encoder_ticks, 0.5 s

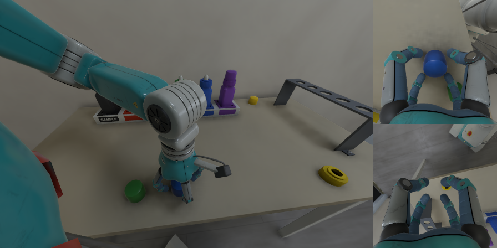R joints 70 67 -63 110 89 -89 -17, 441 -283 246, 2 0 -100, 27 96 0, 33, tips 0 -23 123, 23 0 123, 0 23 123, -23 0 123. L joints 40 42 -76 125 -133 89 -32, 256 161 30, -1 0 -100, -51 -86 0, 58, tips 0 36 123, 36 0 123, 0 -36 123, -35 0 123. Torso joints 490. Base. Head 38 38. Camera 144 53 336, 62 48 -62, 61 -79 0
2839,2806,1332,3295,3059,1030,1852,33,0,-23,123,23,0,123,0,23,123,-23,0,123,2503,2525,1184,3475,537,3063,1683,58,0,36,123,36,0,123,0,-36,123,-35,0,123,490,0,0,2048,2479,2481

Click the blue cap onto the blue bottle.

2839,2806,1332,3295,3059,1030,1853,33,0,-23,124,23,0,123,0,23,123,-23,0,122,2500,2523,1181,3468,530,3057,1680,41,0,24,123,24,0,123,0,-24,123,-23,0,123,490,0,0,2048,2479,2481
